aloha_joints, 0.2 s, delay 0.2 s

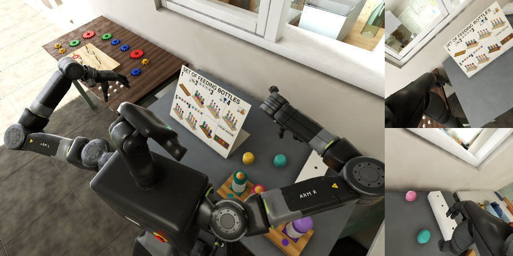R joints 116 54 -108 116 72 -106 122, 446 -318 222, 0 0 -100, 41 -91 0, 60, tips 15 9 124, 24 84 125, 6 84 125, -10 40 66, -22 39 59. L joints 102 103 -72 118 103 -77 -2, 330 433 293, 0 -1 -100, -94 34 0, 96, tips 15 12 123, 21 -106 124, 4 -106 125, -13 -107 122, -28 -104 102. Torso joints 277. Base. Camera -123 -254 974, 49 33 -81, 45 -89 -10
[1.778, 1.798, -1.253, 2.065, 1.802, -1.349, -0.035, 1.00, 0.015, 0.012, 0.123, 0.021, -0.106, 0.124, 0.004, -0.106, 0.125, -0.013, -0.107, 0.122, -0.028, -0.104, 0.102, 2.033, 0.945, -1.892, 2.021, 1.252, -1.849, 2.121, 0.62, 0.015, 0.009, 0.124, 0.024, 0.084, 0.125, 0.006, 0.084, 0.125, -0.010, 0.040, 0.066, -0.022, 0.039, 0.059, 0.277, 0.000, 0.000, 0.000]

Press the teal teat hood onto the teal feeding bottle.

[1.778, 1.798, -1.253, 2.065, 1.802, -1.348, -0.035, 1.00, 0.015, 0.012, 0.123, 0.021, -0.106, 0.124, 0.004, -0.106, 0.125, -0.013, -0.107, 0.122, -0.028, -0.104, 0.102, 1.843, 0.882, -1.944, 1.959, 1.194, -1.818, 2.395, 0.71, 0.015, 0.005, 0.124, 0.024, 0.089, 0.125, 0.006, 0.088, 0.125, -0.010, 0.040, 0.066, -0.021, 0.039, 0.059, 0.277, 0.000, 0.000, 0.000]
